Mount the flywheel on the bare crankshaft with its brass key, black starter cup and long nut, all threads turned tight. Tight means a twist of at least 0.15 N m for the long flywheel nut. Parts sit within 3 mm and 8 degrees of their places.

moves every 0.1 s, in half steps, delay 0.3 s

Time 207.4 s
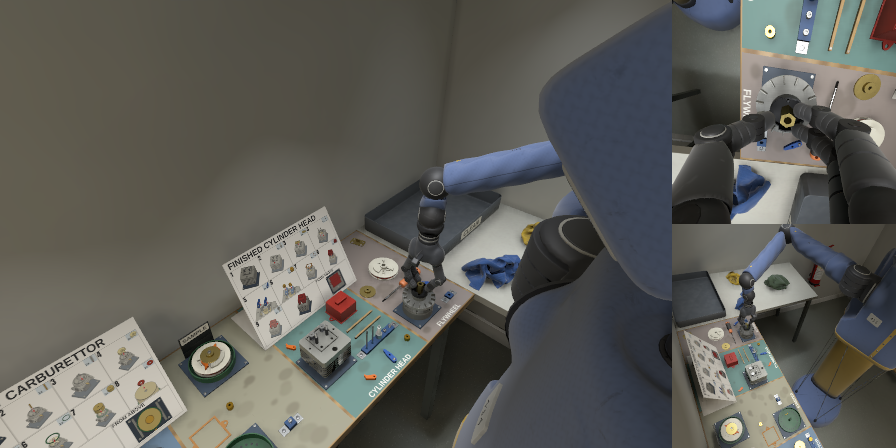C536 R561733483500600500427500569022t500477677i515521678m485522678e657605458

hold
Rt500515498i500488498m500488498
hold
Rt500515497i500488498m500488498
Rt500515496i500487496m500490498
Rt500519492i500486495m500487496
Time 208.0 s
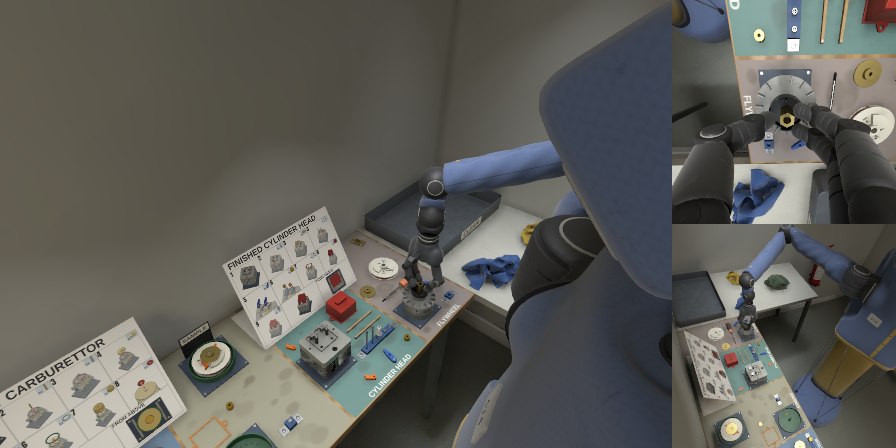C536 R561733483500600500435500576018t500479676i515520678m485520678e656605458

Rt500520491m500486494
Rt500522489m500484493
Rt500523487
Rt500524486m500484493
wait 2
R498498499500506500500
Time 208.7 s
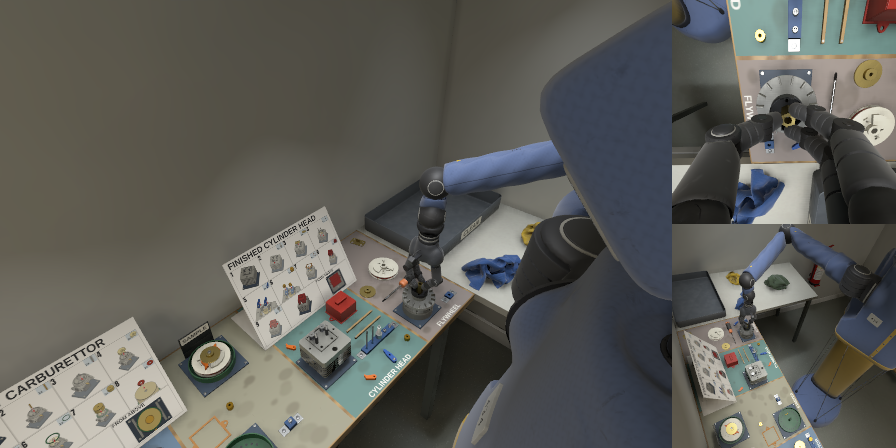C536 R561733483500600500435500576003t500488676i515516678m485511677e657605458

R498498499500514500500
R498496499500522500500e500506500
R498496499500530500500
R498498499500532500500t500509497m500493497
R498498499500528500500t500515494m500488495
R498496499500518500500t500519492m500485493
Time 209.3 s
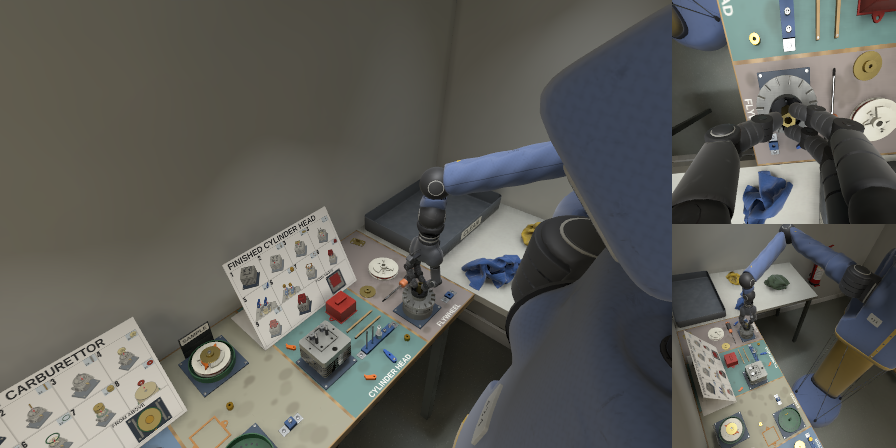C536 R561733482500600500444500583003t500488676i515515678m485511677e657605458

Rt500521491m500484493
R501498498t500522489
Rt500523488
hold
hold
R498498499500514500500
